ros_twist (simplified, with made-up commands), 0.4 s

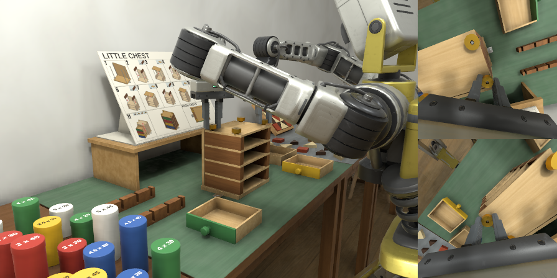R 380 -88 197, 0 0 -100, 51 86 0, 23. L 459 64 197, 0 0 -100, 51 86 0, 23. Base. Camera -110 825 383, 59 -77 -23, -79 -61 0

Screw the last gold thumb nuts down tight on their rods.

right_twist: {linear: {x: -0.001, y: 0.000, z: 0.000}, angular: {x: 0.00, y: 0.00, z: -2.14}}
right_gripper: {position: 0.000}
left_twist: {linear: {x: 0.002, y: -0.001, z: -0.003}, angular: {x: -0.01, y: 0.00, z: -2.15}}
left_gripper: {position: 0.000}
cmd_vel: {linear: {x: 0.000, y: 0.000}, angular: {z: 0.000}}
